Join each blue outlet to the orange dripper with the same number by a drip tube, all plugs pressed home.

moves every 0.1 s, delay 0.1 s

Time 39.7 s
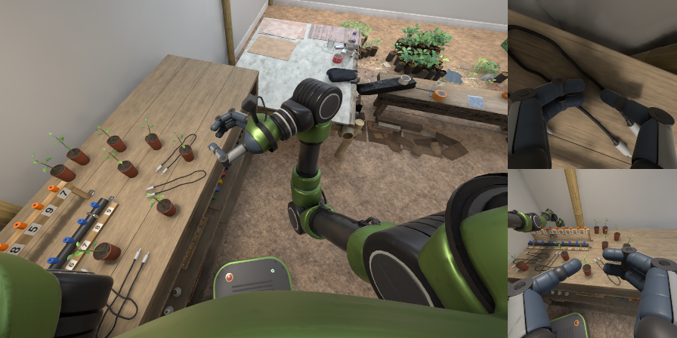C559 R476583320406531513513500599027t500477629i512522631m488522631e541644295 L265685258475597491502510600020t500519630i512482630m488482631e363610242

L501479497
L502473498t500500499
L502478499
Lt500499499
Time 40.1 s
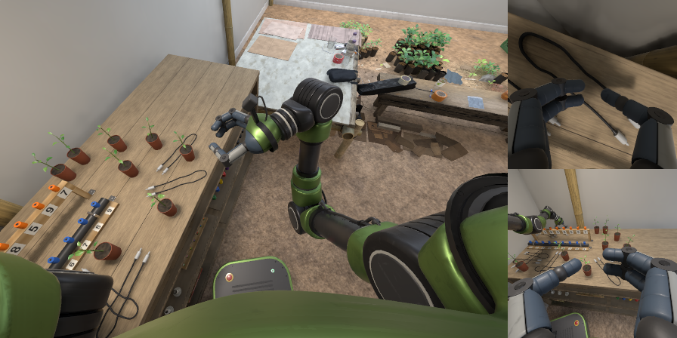C559 R477583320406531513513500599027t500477629i512522631m488522631e542644295 L266678257475596491502510599021t500520631i512482630m488482631e366613241

Lt500499499
L501498499
hold
L502499500500499500500
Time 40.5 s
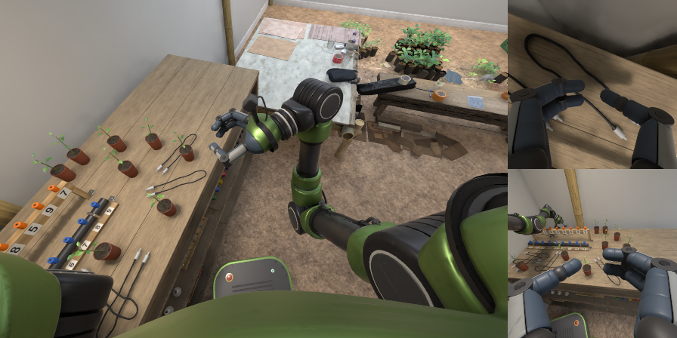C559 R477583320406531513513500599027t500477629i512522631m488522631e542644295 L266677257475596490502510599020t500519630i512482630m488482631e365613241

L504499502501495498500
L506498506502489496500
L509497511503480493500
L513497517504473490500
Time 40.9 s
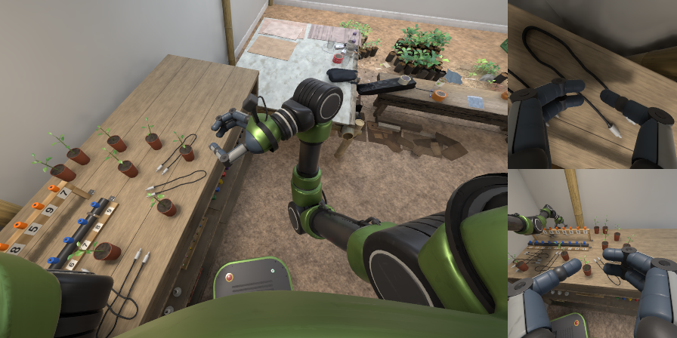C559 R477583320406531513513500599027t500477629i512522631m488522631e542644295 L267676258479597490494509599020t500519629i512482630m488482631e366614242

L517497522505469488500
L518497525506467487500
L518497524506468488500
L516498521506470489500
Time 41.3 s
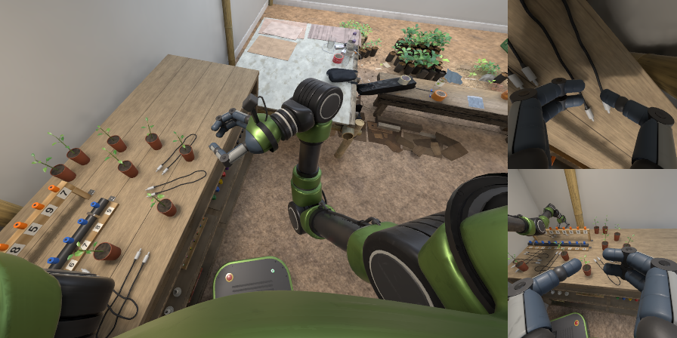C559 R477583320406531513513500599027t500477629i512522631m488522631e542644295 L273676266498600491459507591020t500519629i512482630m488482631e367615245

L513498516505474491500
L510497513504478492500
L508497510503483494500
L506498507503488496500
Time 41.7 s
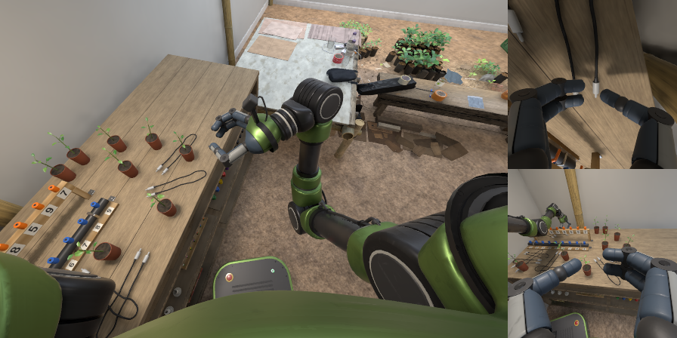C559 R477583320406531513513500599027t500477629i512522631m488522631e542644295 L277676272511599498434508574020t500519629i512482630m488482631e369617248

L504499504502493498500
hold
hold
hold
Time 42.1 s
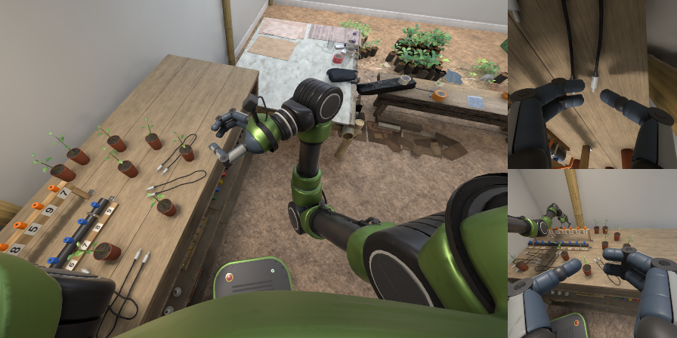C559 R477583320406531513513500599027t500477629i512522631m488522631e542644295 L278675274513599502428509568020t500519629i512482630m488482631e369617249

L502509500499501502500
L503518501498502503500
L503525501498502503500
L501523501
L499516501
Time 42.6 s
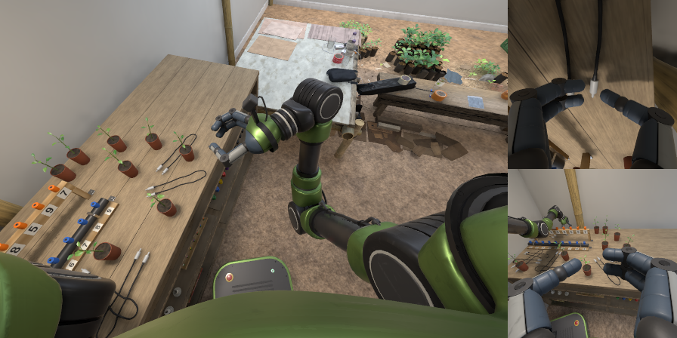C559 R477583320406531513513500599027t500477629i512522631m488522631e542644295 L278681275511599500429508570020t500519629i512482630m488482631e370619249

L498509502
L497504503
L498503503
L499505502
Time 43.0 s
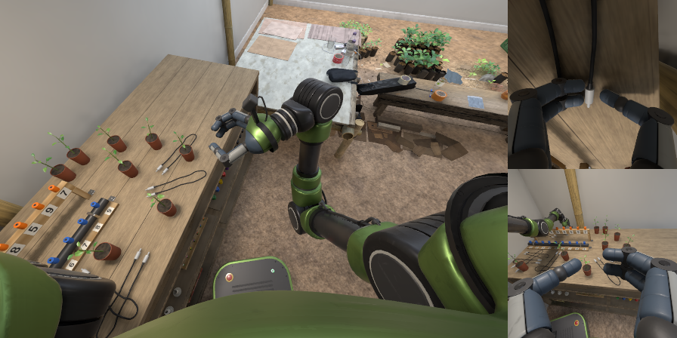C559 R477583320406531513513500599027t500477629i512522631m488522631e542644295 L277686275510599499429508570019t500518629i512482630m488482631e369617250

L501508500t500502501
L502508499t500504502
Lt500505504
Lt500507505
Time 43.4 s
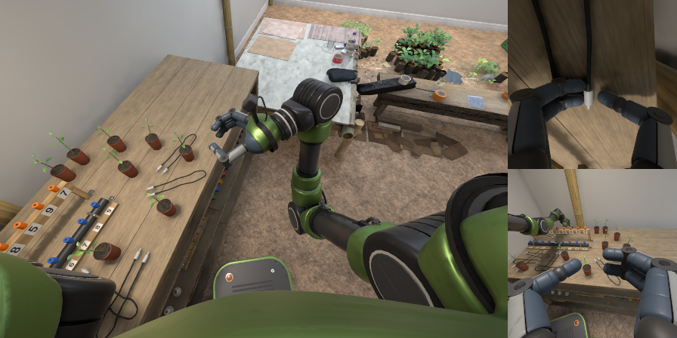C559 R477583320406531513513500599027t500477629i512522631m488522631e541644295 L276686276510600499429507570016t500515626i512482630m488482631e367615251

Li500500501
Lt500508506
Lt500502505i500504501m500504500
Lt500499504m500505500
Lt500498503i500505500m500505500
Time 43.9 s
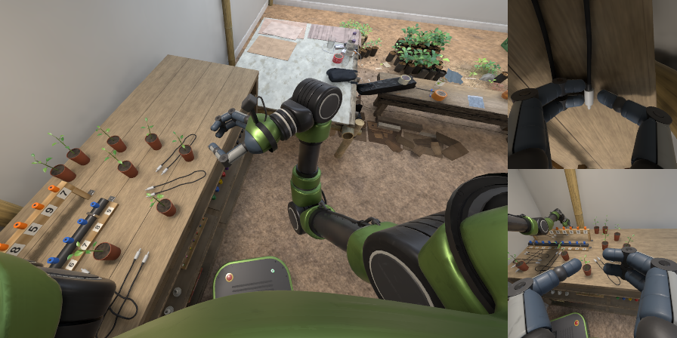C559 R476583320406531513513500599027t500477629i512522631m488522631e541644295 L276686276509600500429507570014t500514627i512484631m488484631e367616251

Lt500498502i500505500m500505500
Lt500501501i500501499m500501499
Lt500499500i500502499m500502498
Lt500496499i500504498m500504498
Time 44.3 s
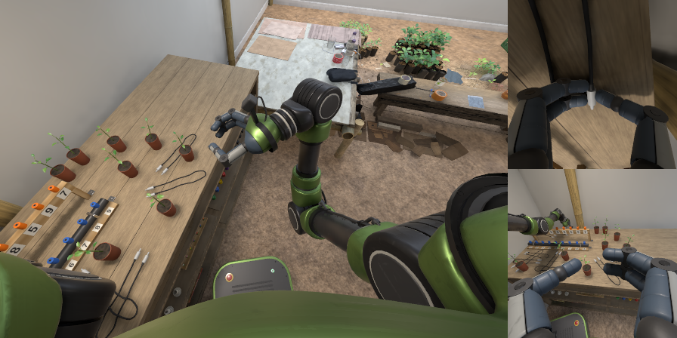C559 R476583320406531513513500599027t500477629i512522631m488522631e541644295 L276686276509600500429507570008t500512627i512487630m488487631e367615250

Lm500505498
Li500504499
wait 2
L504505497t500494498i500506498m500506497
L504504497t500493497i500507497m500507496
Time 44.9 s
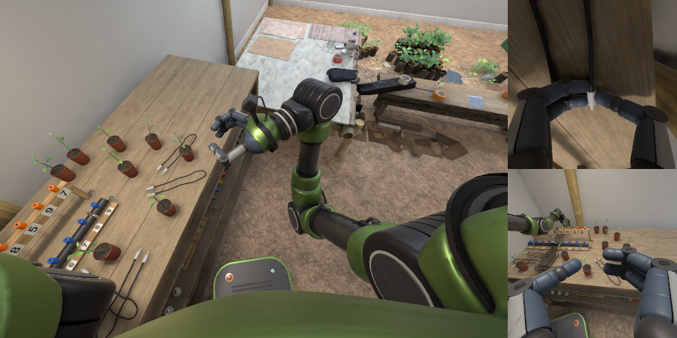C559 R476583320406531513513500599027t500477629i512522631m488522631e541644295 L276686276509600499429507570006t500511626i512488629m488488630e367615250

L504502497
L503498498t500493497
L502492498
L501485498500501500500
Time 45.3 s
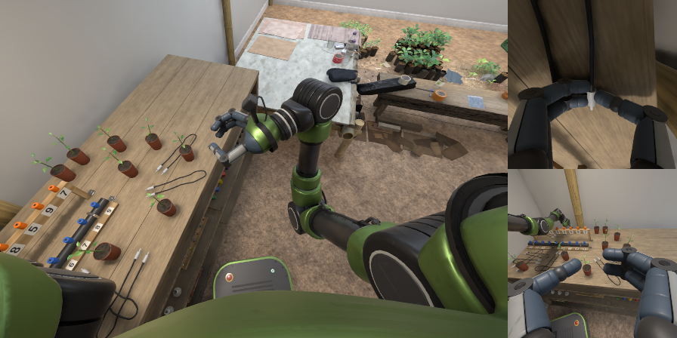C559 R477583320406531512513500599027t500477629i512522631m488522631e541644295 L276686276510600499429508570005t500511626i512489629m488488630e368616250

R501500499 L499476498500502501500
R500501500 L498469497500503502500
R498503501 L496461495501504503500
R496504501 L495454493502505505500
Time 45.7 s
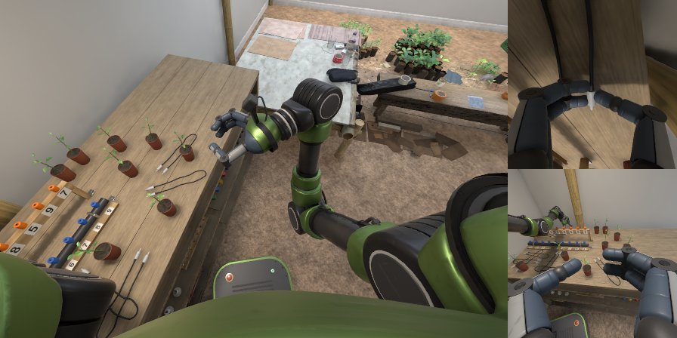C559 R477583320406531513513500599027t500477629i512522631m488522631e542644295 L276680276509600499430507571005t500510627i512489630m488488630e369617250

R494505501 L494445491502507506500
R492506502 L495438490502510508500
R490508503 L497431488501512510500
R488510505 L500426488502514513500
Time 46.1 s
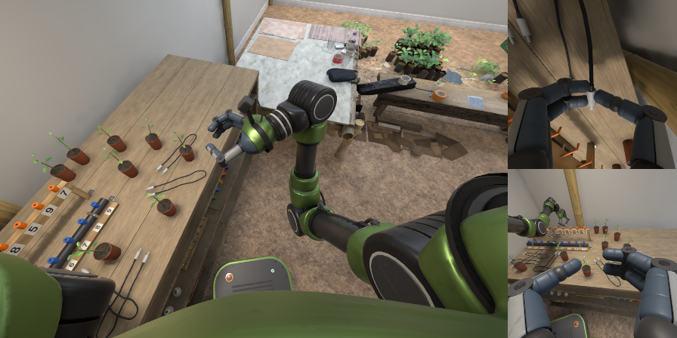C559 R474585321406531512513500599027t500477629i512522631m488522631e541644294 L274662273502600501436501577005t500510627i512489630m488488630e369617248

R487511505 L503420488502515515500
R485513506 L506416489502517516500
R483514506499500500500 L510414491501518518500
R481516506 L514413494501520519500
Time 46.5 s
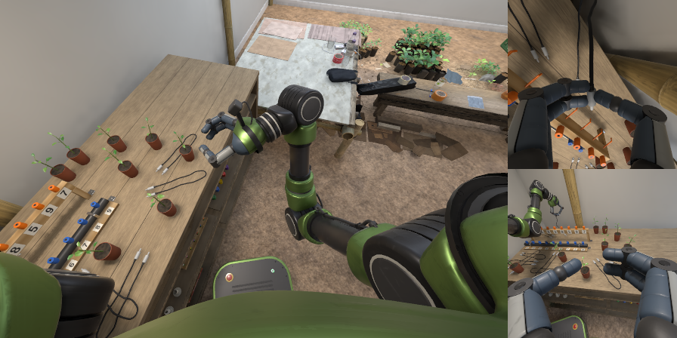C559 R469589323406531512513500599027t500477629i512522631m488522631e539645291 L273635269484599504452489587005t500510627i512489630m488488630e369618245

R480517506 L520414498501520520500
R480518506 L525415502501520521500
R480518506 L531418509501519521500
R480518506500500500500 L535420514501519521500
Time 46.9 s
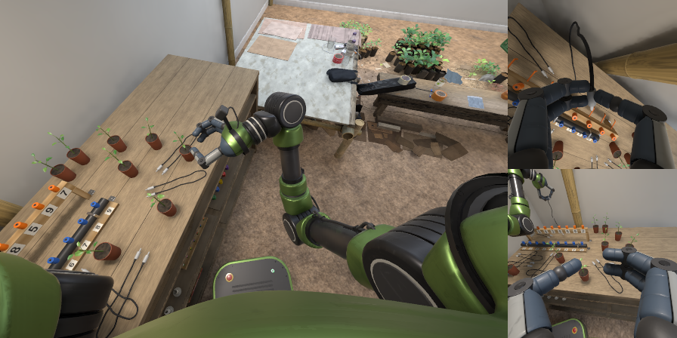C559 R462595325406531512513501599027t500477629i512522631m488522631e538646289 L279604269462592512478479595005t500510627i512489630m488488630e367615242

R479518507 L541424519502520520500
R479518507 L546429523502520520500
R479518507 L551435527502521520500
R479518506 L555439531502522520500
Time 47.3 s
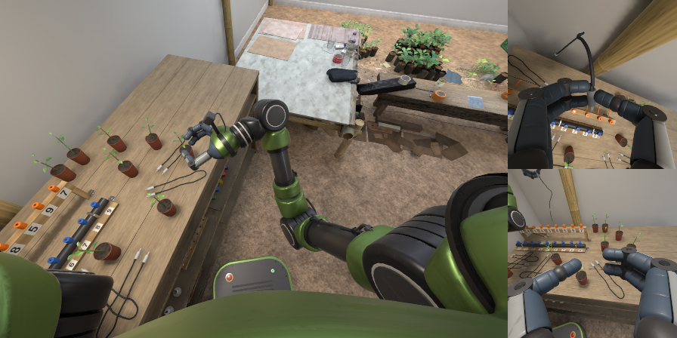C559 R454602328406531512513501599027t500477629i512522631m488522631e536647286 L292577275444579524507476597005t500510627i512489630m488488630e364612242

R479518507 L561445533502523521500
R480518507 L564451534501524521500
R481517506 L566459532501524521500
R482516505 L565466530501523520500
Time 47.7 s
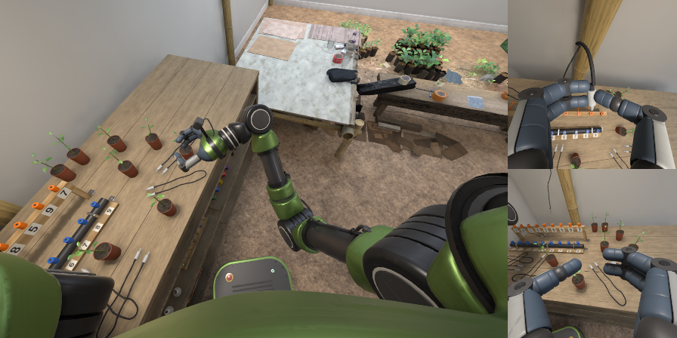C559 R446608331406531512513501599027t500477629i512522631m488522631e534647285 L312557287434563542538480590005t500510627i512489630m488488630e363608245

R483515504 L563474527501522518500
R485513504501501500500 L558479523501520517500
R487512503 L552484519501518515500
R489510502 L547488516501516513500
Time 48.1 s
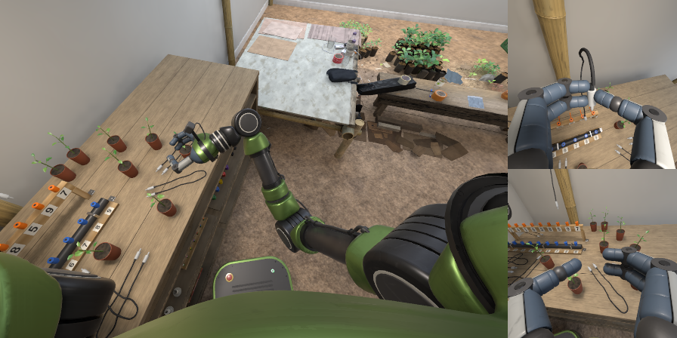C559 R439614333406531512513501599027t500477629i512522631m488522631e532647285 L334546297434547559564493577005t500510627i512489630m488488630e362607249

R491509502 L543491513501515512500
R492507502 L538494511500513511500
R495505501 L526496507500509507500
hold
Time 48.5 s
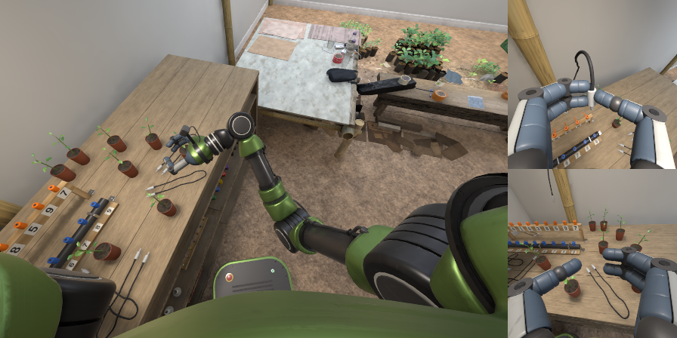C559 R435618334406531513513500599027t500477629i512522631m488522631e531647285 L349543302440536571577503564005t500510627i512489630m488488630e363608252

L505499500
hold
hold
R502499499
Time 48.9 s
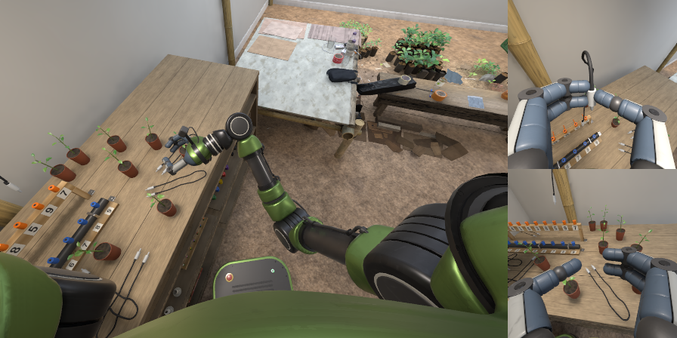C559 R434618335406531513513500599027t500477629i512522631m488522631e531647284 L352543303442535573579506560005t500510627i512489630m488488630e363608253

hold
hold
R502498499
hold
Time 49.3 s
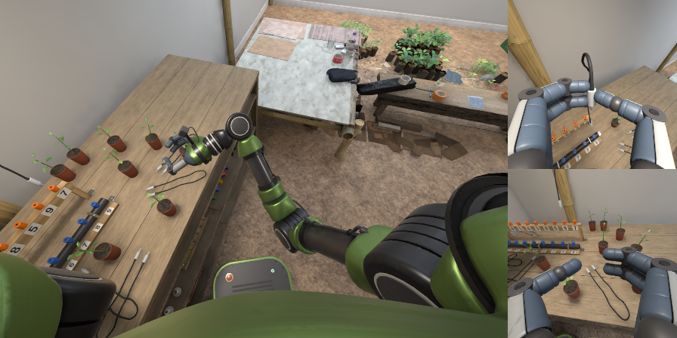C559 R434618335406531513513500599027t500477629i512522631m488522631e531647284 L352543303442535573579506560005t500510627i512489630m488488630e363608253

hold
hold
hold
hold
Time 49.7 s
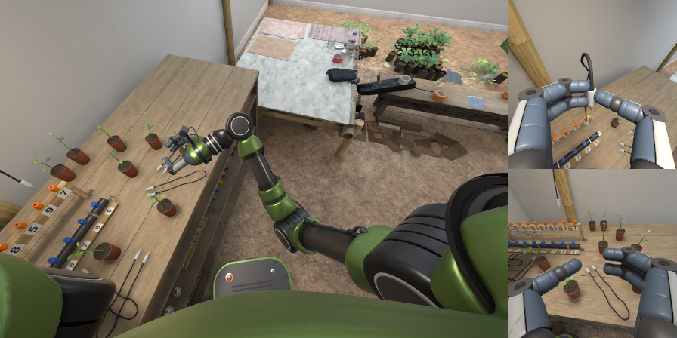C559 R434618335406531513513500599027t500477629i512522631m488522631e531647285 L352543303442535573579506561005t500510627i512489630m488488630e363608253

hold
hold
hold
hold
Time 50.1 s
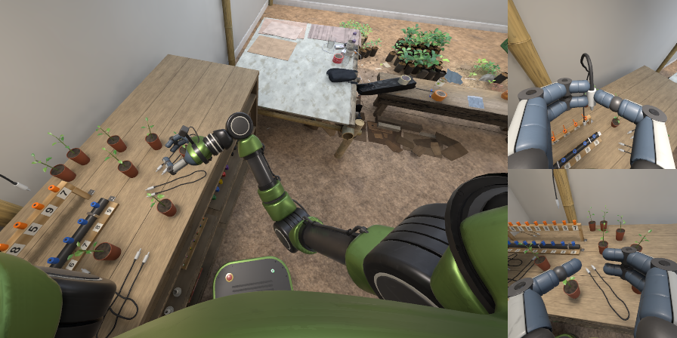C559 R434618335406531513513500599027t500477629i512522631m488522631e531647285 L352543303442535573579506561005t500510627i512489630m488488630e363608253

hold
B502498505
B504496515
B507493526
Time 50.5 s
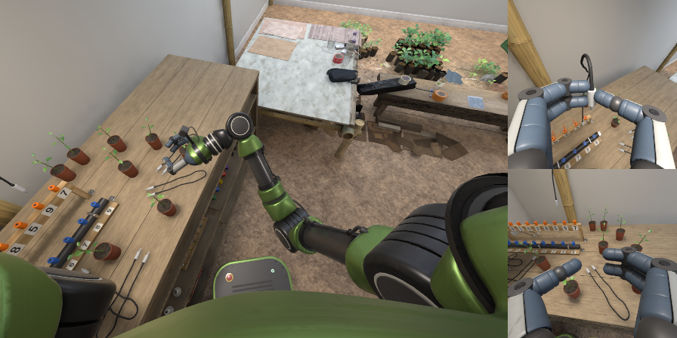C559 R434618335406531513513500599027t500477629i512522631m488522631e531647285 L352543303442535573579505561005t500510627i512489630m488488630e363608253

R502500500 B511489536
B514486545
L503498500500500501500 B517484554
B519483562
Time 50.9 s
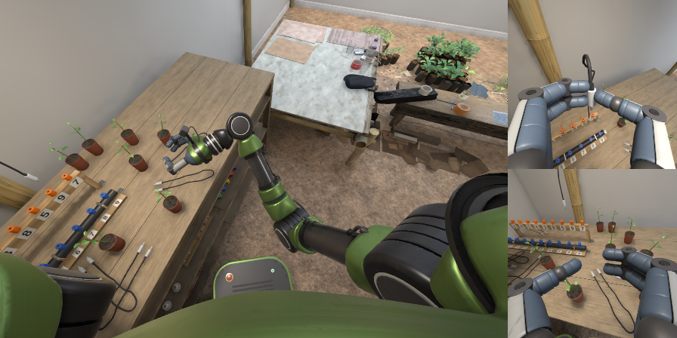C559 R435618335406531513513500599027t500477629i512522631m488522631e532647285 L352543304442535573579505561005t500510627i512489630m488488630e364608253

B521481568
B522480573
B524479577
B525478580
